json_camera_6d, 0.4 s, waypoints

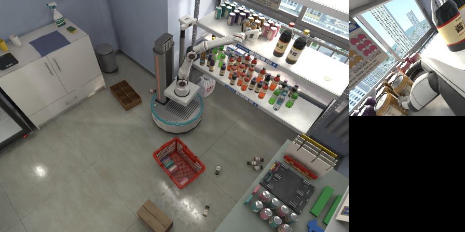R 715 -805 2043, 21 -60 77, 98 18 -12, 60, tips 21 26 177, 33 107 178, 8 107 178, -14 61 79, -31 60 72. Base. Camera 2333, 1 -59 -81
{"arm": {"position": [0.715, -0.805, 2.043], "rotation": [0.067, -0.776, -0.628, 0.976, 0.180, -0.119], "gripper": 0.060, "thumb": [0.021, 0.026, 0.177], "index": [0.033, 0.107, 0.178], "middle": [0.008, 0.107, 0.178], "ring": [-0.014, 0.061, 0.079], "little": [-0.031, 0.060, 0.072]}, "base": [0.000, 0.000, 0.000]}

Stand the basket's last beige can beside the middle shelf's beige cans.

{"arm": {"position": [0.716, -0.803, 2.056], "rotation": [0.048, -0.774, -0.632, 0.990, 0.119, -0.071], "gripper": 0.045, "thumb": [0.025, 0.058, 0.169], "index": [0.033, 0.091, 0.175], "middle": [0.008, 0.091, 0.174], "ring": [-0.014, 0.062, 0.079], "little": [-0.031, 0.059, 0.072]}, "base": [0.000, 0.000, 0.000]}
